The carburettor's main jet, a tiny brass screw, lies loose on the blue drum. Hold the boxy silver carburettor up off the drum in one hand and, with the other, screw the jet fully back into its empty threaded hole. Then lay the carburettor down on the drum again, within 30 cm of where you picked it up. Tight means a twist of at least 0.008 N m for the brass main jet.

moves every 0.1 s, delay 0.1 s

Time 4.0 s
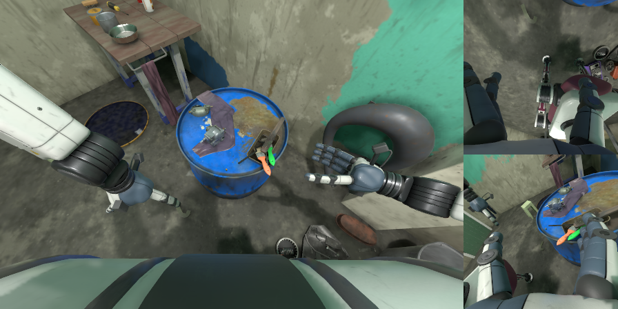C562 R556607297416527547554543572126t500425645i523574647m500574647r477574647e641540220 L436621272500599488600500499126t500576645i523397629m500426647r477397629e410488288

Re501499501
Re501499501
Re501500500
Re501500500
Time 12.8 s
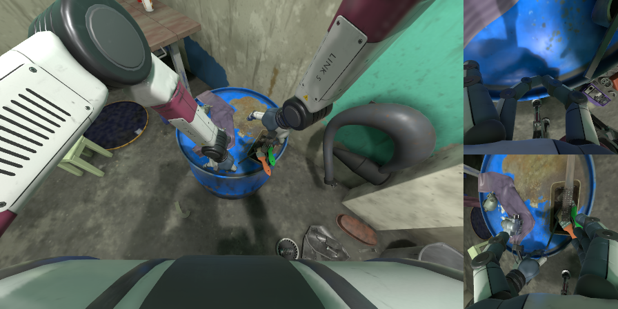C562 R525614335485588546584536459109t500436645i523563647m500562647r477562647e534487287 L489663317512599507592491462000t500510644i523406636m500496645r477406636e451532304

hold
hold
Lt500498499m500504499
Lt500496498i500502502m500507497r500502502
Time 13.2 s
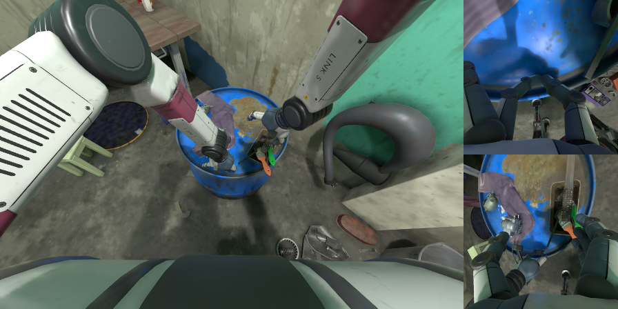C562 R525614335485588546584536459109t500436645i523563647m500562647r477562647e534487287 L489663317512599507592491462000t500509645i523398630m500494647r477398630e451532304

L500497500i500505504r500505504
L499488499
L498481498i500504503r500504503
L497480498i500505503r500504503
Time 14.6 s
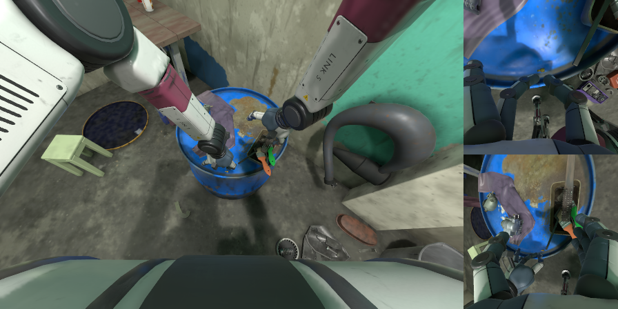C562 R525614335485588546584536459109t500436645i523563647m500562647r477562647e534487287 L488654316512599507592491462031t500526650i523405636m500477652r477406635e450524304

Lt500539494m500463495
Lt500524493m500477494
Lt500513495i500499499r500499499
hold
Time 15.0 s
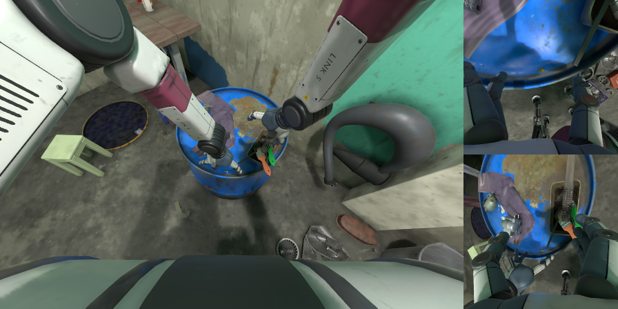C562 R525614335485588546584536459109t500436645i523563647m500562647r477562647e534487287 L488654316512599507592491462124t500571647i523399630m500430648r477398629e450524304

L500501500500499501500t500497499m500504499
L501503500498497503500t500489499m500511499
L502505500497494505500m500510499
L503507499496492506500t500491499m500510499
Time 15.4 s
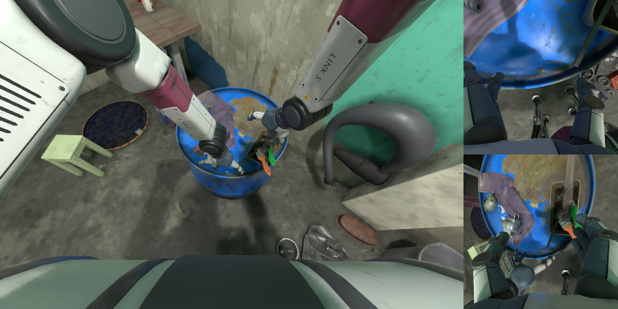C562 R525614335485587546584536459109t500436645i523563647m500562647r477562647e534487287 L488655316509599505594493465114t500567646i523399631m500435647r477397629e450526304

L503507499496491506500t500493499m500511500
L503506499497493505500t500493500m500512500
L502504500498496503500t500494500m500512500
L501502500499498502500t500493500m500512497
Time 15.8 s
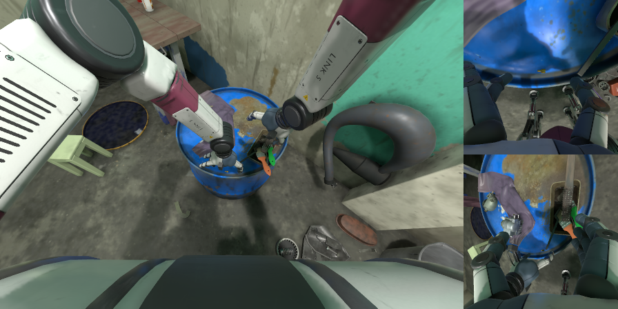C562 R525614335485588546584536459109t500436645i523563647m500562647r477562647e534487287 L489658316501600501597500476092t500559645i523399631m500449647r477397629e451531304

Lt500492500m500512492
L500500500500500500500t500492499m500514485
Lt500491499m500512487
Lt500491496m500510492
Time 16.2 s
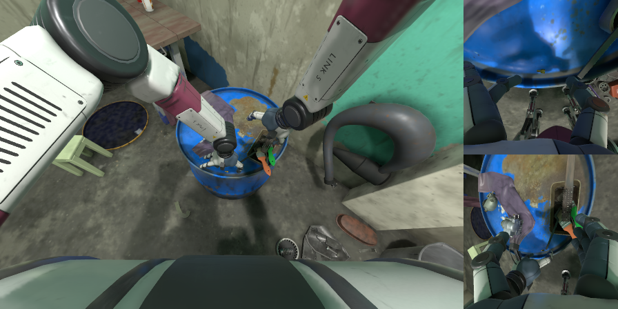C562 R525614335485587546584536459109t500436645i523563647m500562647r477562647e534487287 L490658316500600500597500477067t500551645i523399631m500466635r477397629e451532304

Lt500490492m500510497
Lt500491490m500506500
Lt500487487m500505500
Lt500489490
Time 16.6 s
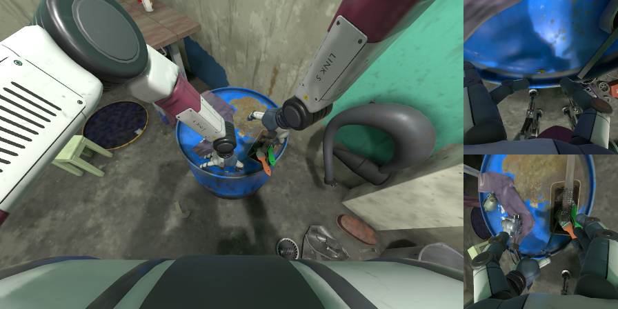C562 R525614335485588546584536459109t500436645i523563647m500562647r477562647e534487287 L490658316500600500597500477044t500538637i523399631m500476631r477397629e451532304

Lt500491495
Lt500494498
Lt500495500
Lt500498503m500502501
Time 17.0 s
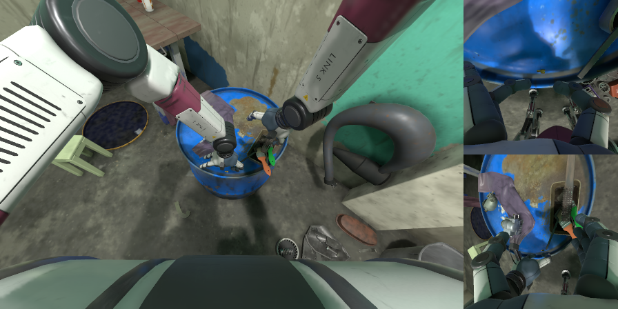C562 R525614335485588546584536459109t500436645i523563647m500562647r477562647e534487287 L489658316500600500597500477031t500527628i523399631m500478631r477397629e451532304

Lt500498503
hold
Lt500498502m500502501
Lt500498502
Lt500498502m500502501
Lt500497502m500502501
Lt500497501
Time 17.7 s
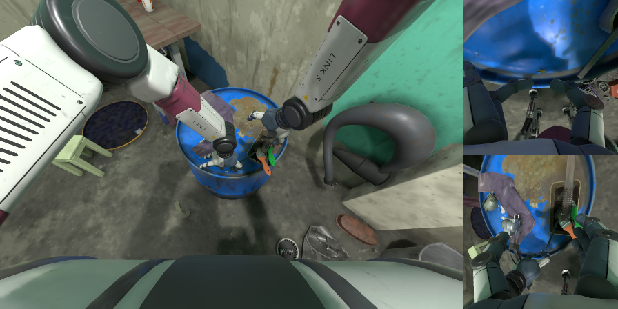C562 R525614335485588546584536459109t500436645i523563647m500562647r477562647e534487287 L489658316500600500597500477023t500523634i523399631m500482633r477397629e451532304

Lt500496501m500502501
Lt500496501
Lt500496501m500502501
Lt500496500
Lt500496500m500502501
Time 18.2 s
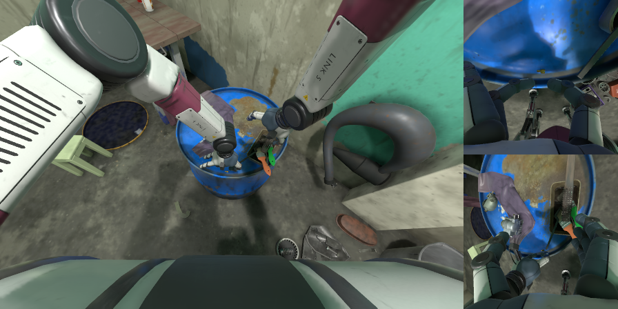C562 R525614335485588546584536459109t500436645i523563647m500562647r477562647e534487287 L489658316500600500597500477017t500519635i523399631m500484634r477397629e451532304

L500501500t500496500
L500504500500502500500t500496500m500502501
L500507500500503500500
L500509500500503500500t500498500m500502500
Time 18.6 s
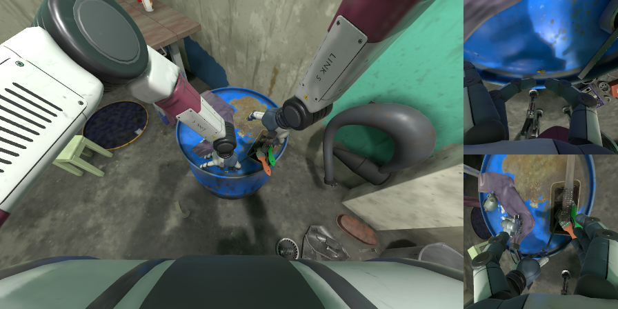C562 R525614335485588546584536459109t500436645i523563647m500562647r477562647e534487287 L490659316500600500597500475011t500514635i523399631m500486635r477397629e451533304

L500509500500503500500m500502501
L499508500500503500500
L499507500500503500500t500500501m500502501
hold
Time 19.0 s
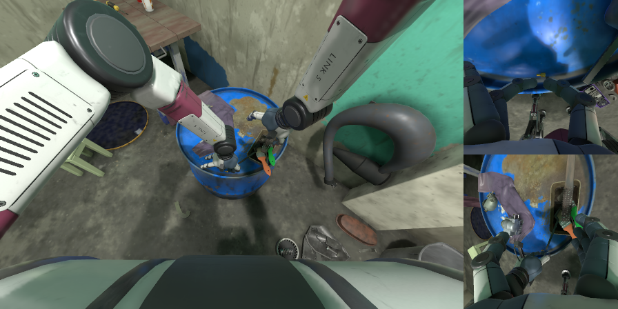C562 R525614335485588546584536459109t500436645i523563647m500562647r477562647e534487287 L489663316500600500596500471008t500513635i523399631m500487636r477397629e451537304

Lm500502501
hold
hold
L501492500m500500501
L501484500
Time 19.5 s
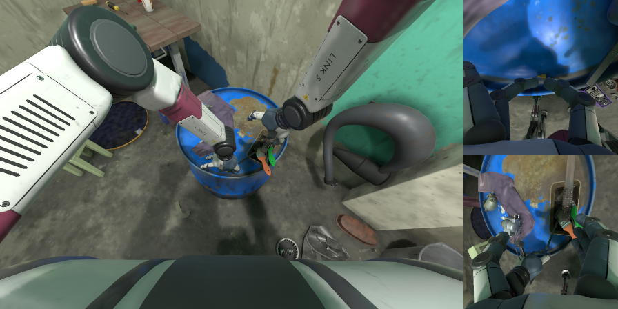C562 R525614335485588546584536459109t500436645i523563647m500562647r477562647e534487287 L489663316500600500595500470007t500514636i523399631m500489637r477397629e450536304

L501483500
L501487499t500501501m500499501
L501493500
Lm500499501
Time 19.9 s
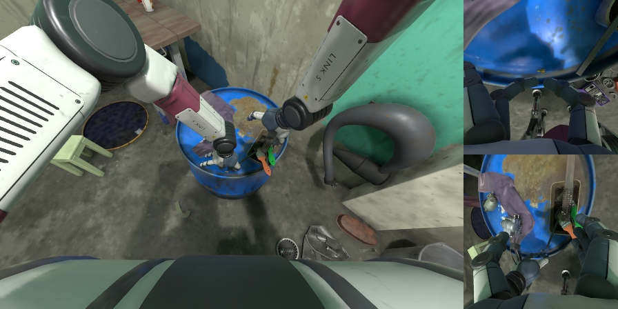C562 R525614335485588546584536459109t500436645i523563647m500562647r477562647e534487287 L490657316500600500595500470008t500514637i523399631m500489638r477397629e450531304

L500499500t500501501m500499501
hold
L500500500t500501501i500498498m500499501
Lt500508505m500492505
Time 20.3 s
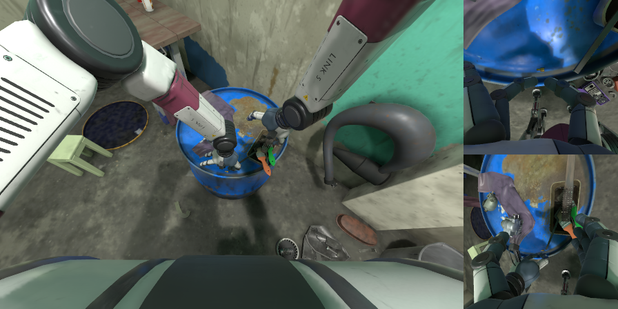C562 R525614335485587546584536459109t500436645i523563647m500562647r477562647e534487287 L490656316500600500595500470010t500515638i523399631m500487639r477397629e449531304

Lt500525510m500474510
Lt500543509m500458509
Lt500549502m500450502
Lt500537498m500464498
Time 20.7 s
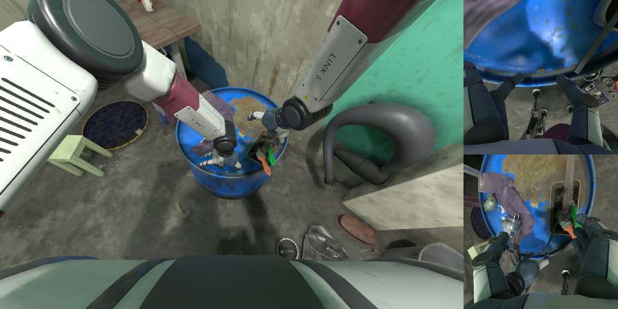C562 R525614335485587546584536459109t500436645i523563647m500562647r477562647e534487287 L490657316500600500595500470087t500552649i523399631m500447651r477397629e449531304

Lm500479496
hold
Lt500507498
Lt500500498i500498498m500503499
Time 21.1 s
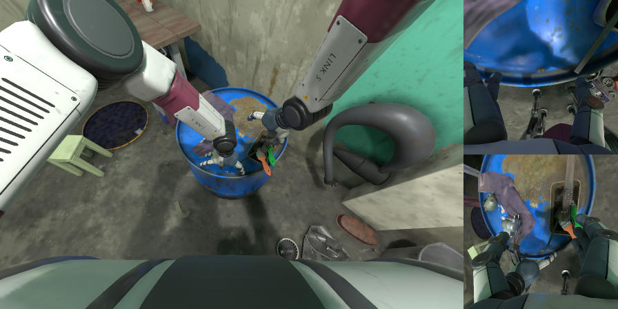C562 R525614335485588546584536459109t500436645i523563647m500562647r477562647e534487287 L490657316500600500595500470126t500572646i523399631m500427647r477397629e449531304

Lt500491499m500511500
Lt500490499m500512500
Lt500490499m500511500
Lt500492499m500511499
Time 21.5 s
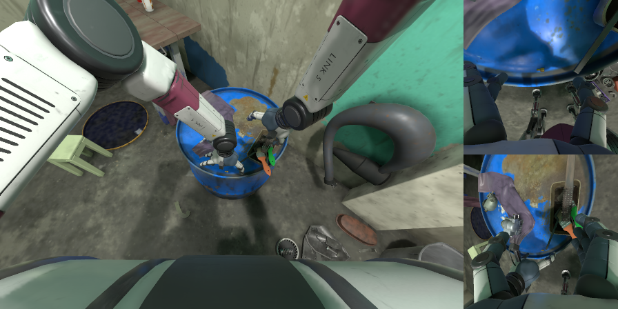C562 R525614335485588546584536459109t500436645i523563647m500562647r477562647e534487287 L490657316500600500595500470106t500563645i523400631m500440647r477397629e449531304

Lt500494500m500511500
Lt500494500m500512500
Lt500494500m500512500
Lt500492500m500512500
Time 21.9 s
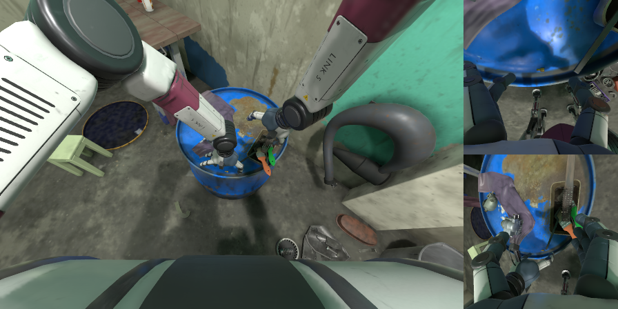C562 R525614335485588546584536459109t500436645i523563647m500562647r477562647e534487287 L490657316500600500595500470085t500556645i523400631m500454647r477397629e449531304

Lt500492500m500512500
Lt500491500m500512500
Lt500491500m500512500
Lt500491500m500512500
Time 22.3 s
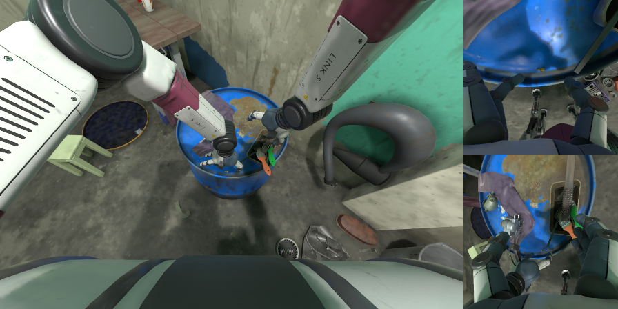C562 R525614335485588546584536459109t500436645i523563647m500562647r477562647e534487287 L490657316500600500595500470061t500547645i523400631m500468647r477397629e449531304

Lt500491500m500511500
Lt500490500m500505500
Lt500489500m500504500
Lt500488500
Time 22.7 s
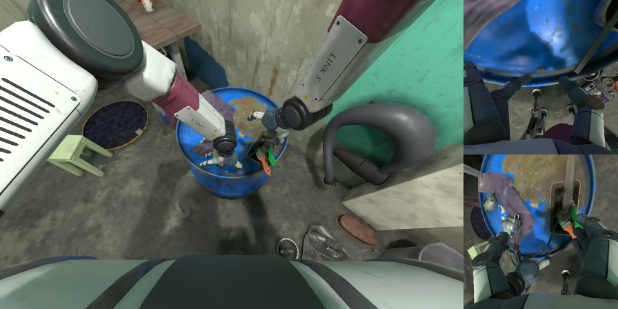C562 R525614335485588546584536459109t500436645i523563647m500562647r477562647e534487287 L490657316500600500595500470042t500537646i523400631m500477647r477397629e449531304

Lt500488499
Lt500497499i500498498m500504499r500501501
Lt500495498i500501500m500509497r500505504
Lt500499500i500498498m500501500r500501500
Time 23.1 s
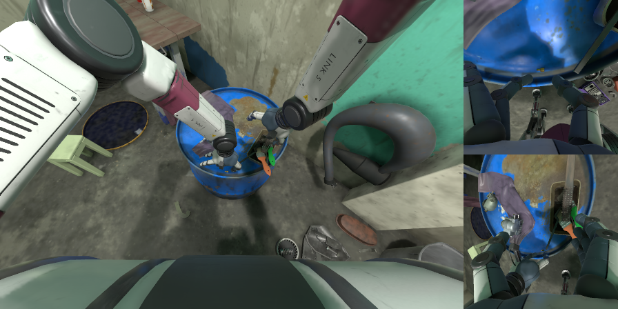C562 R525614335485588546584536459109t500436645i523563647m500562647r477562647e534487287 L490657316500600500595500470028t500528645i523401632m500482646r477399630e449531304

Lt500496499i500497498m500503499r500501501
Lt500498501i500495495m500495502r500497498
Lt500499500m500499500
Lt500497500i500501501m500504499r500503502
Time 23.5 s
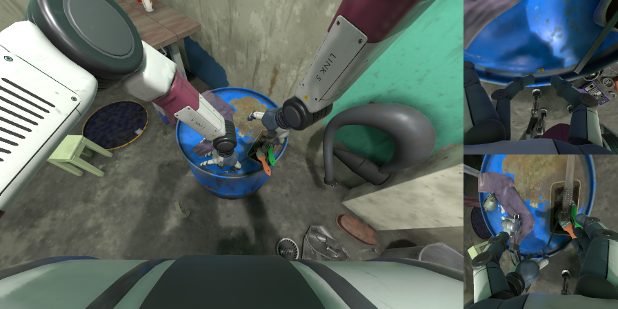C562 R525614335485588546584536459109t500436645i523563647m500562647r477562647e534487287 L490657316500600500595500470026t500525645i523399630m500481646r477397629e449531304

Lt500498500i500498499m500497500r500500499
Lm500496501r500499499
L500501500
L500507500e502505500
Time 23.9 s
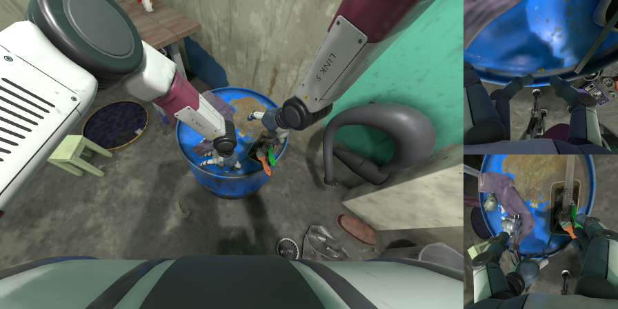C562 R525614335485587546584536459109t500436645i523563647m500562647r477562647e534487287 L490657316500600500595500470027t500524645i523398630m500479646r477397629e449531304

L500513500e503510500
L500515500499500499500e503513500
L500513500e502511499
L499508500e501507499
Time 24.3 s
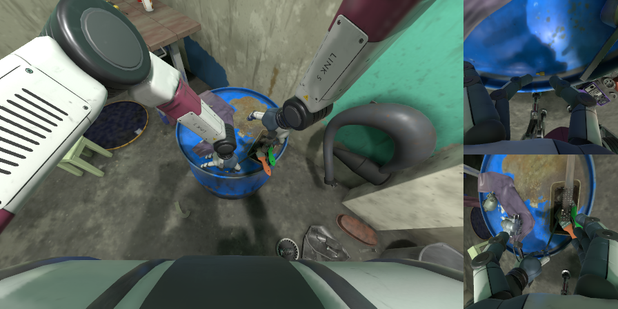C562 R525614335485588546584536459109t500436645i523563647m500562647r477562647e534486287 L490662316501600499595499470027t500524645i523398630m500479647r477397629e451535304

Le501503500
hold
hold
hold
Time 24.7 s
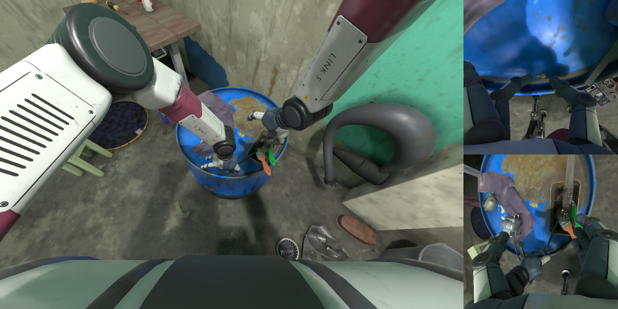C562 R525614335485588546584536459109t500436645i523563647m500562647r477562647e534486287 L489663316501600499595499470027t500524645i523398630m500479647r477397629e451536304

hold
L501502500501499500500
L501503501501498500500
L500504501500498501500
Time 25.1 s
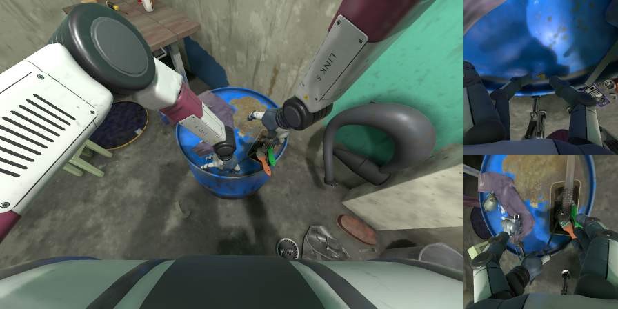C562 R525614335485588546584536459109t500436645i523563647m500562647r477562647e534487287 L490664316501600500596500471027t500524645i523398630m500479647r477397629e452536304

L499504500500498501500
L500502500
hold
hold
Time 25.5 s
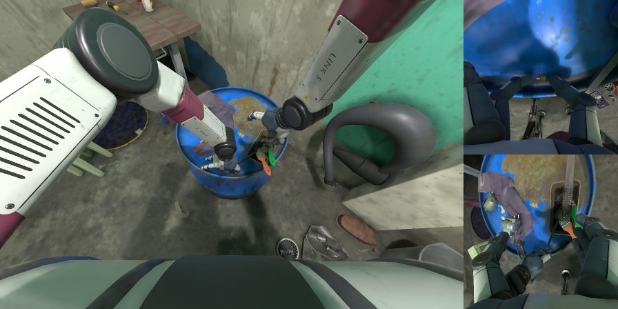C562 R525614335485588546584536459109t500436645i523563647m500562647r477562647e534486287 L490665316500600500596500473027t500524645i523398630m500479647r477397629e452537304

hold
Lt500496500m500505500
hold
Lt500496500m500505500
Lt500496500m500505500
Lt500496500m500505500
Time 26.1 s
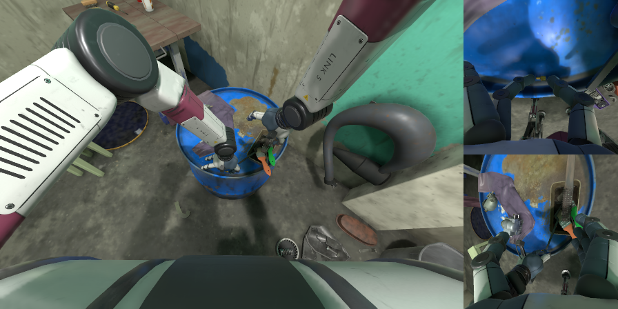C562 R525614335485588546584536459109t500436645i523563647m500562647r477562647e534486287 L490665316500600500596500473017t500519645i523398630m500484647r477397629e452537304

Lt500496500m500505500
Lt500496500m500505500
Lt500501500m500502499
Lt500498499i500501500m500505497r500503502
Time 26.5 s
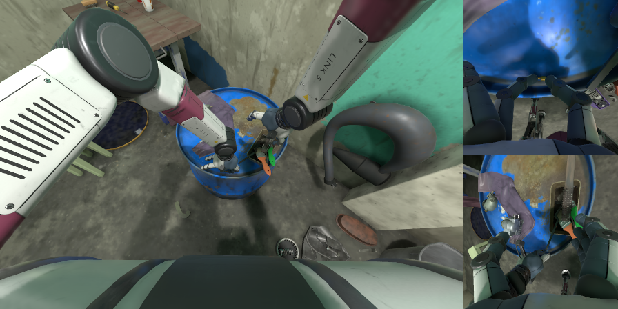C562 R525614335485587546584536459109t500436645i523563647m500562647r477562647e534486287 L490664316500600500596500473010t500516645i523398630m500489647r477397629e452537304

Lt500497499i500503502m500506498r500505505
Li500503503m500504499r500506505
Li500501501r500506505
Lr500505504
